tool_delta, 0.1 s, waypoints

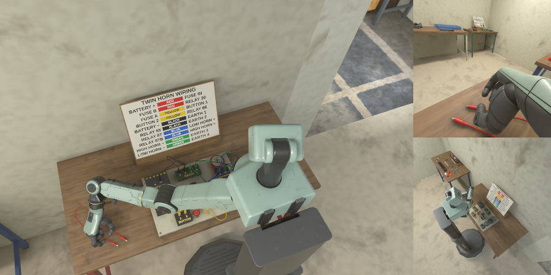R -403 1529 467, 39 88 -26, -55 -1 -83, 9, tips 22 36 129, 23 77 130, 8 52 89, -14 49 80. Base. Camera 1574, 2 83 56, 100 -3 0

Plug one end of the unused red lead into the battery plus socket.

R496500508500500500501t499500500i499500501m500500500r500500500 B500500500
